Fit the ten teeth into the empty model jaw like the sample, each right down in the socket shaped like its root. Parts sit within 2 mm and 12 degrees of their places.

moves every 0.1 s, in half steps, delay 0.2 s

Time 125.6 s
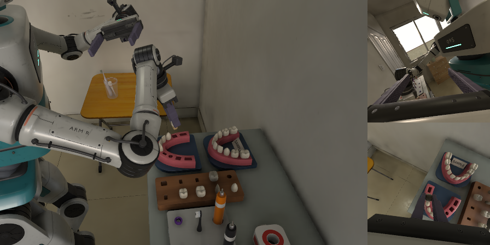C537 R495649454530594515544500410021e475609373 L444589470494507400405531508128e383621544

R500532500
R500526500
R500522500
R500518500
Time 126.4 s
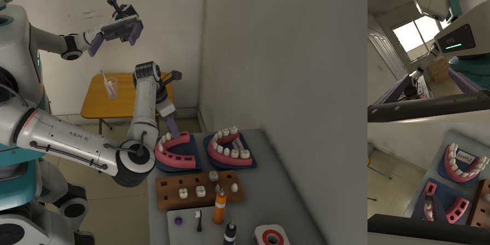C537 R495661454530594515544500410021e472614371 L444589470494507400405531508128e383621544

R500504500500500500519
hold
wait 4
R500484500
R500458500
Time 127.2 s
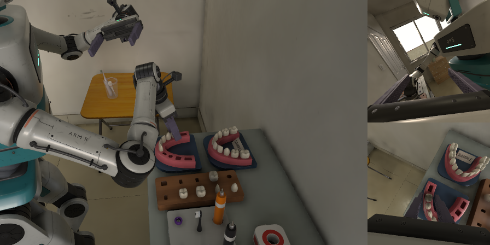C537 R495662454530594514544500410040e472614371 L444589470494507400405531508128e383621544

R508448489500490500500
R523458465500472500500
R538476443500456500500
R546490432502446498500
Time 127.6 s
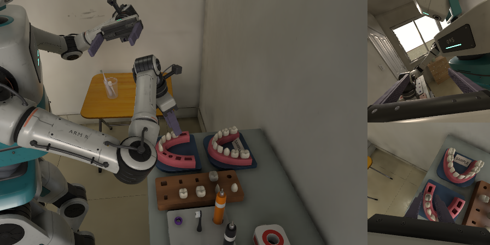C537 R495654453529594515547500412040e474611370 L444589470494507400405531508128e383621544

R546496430502442498500
R546500428500442500500
R548500428500442500500
R548500428502442498500
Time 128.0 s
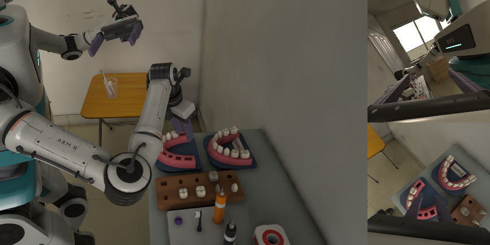C537 R506651437521594527580500440040e471605346 L444589470494507400405531508128e383621544

R548500428502442498500
R546502428500442498500
R544504431500444498500
R541510437500450500500
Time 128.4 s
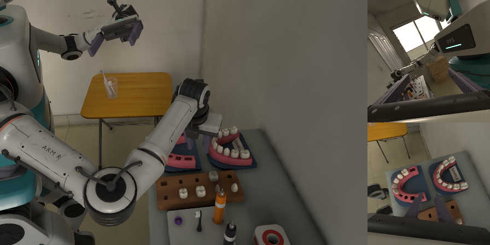C537 R516651421507594535598500479040e468601337 L444589470494507400405531508128e383621544

R531516454502462500500
R518520474500476498500
R508518487498488498500
hold
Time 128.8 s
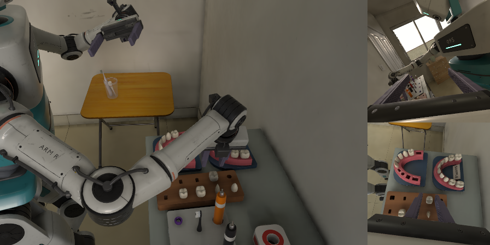C537 R523653409496593536600501510040e469601337 L444589470494507400405531508128e383621544

hold
hold
R500520500
R502538502
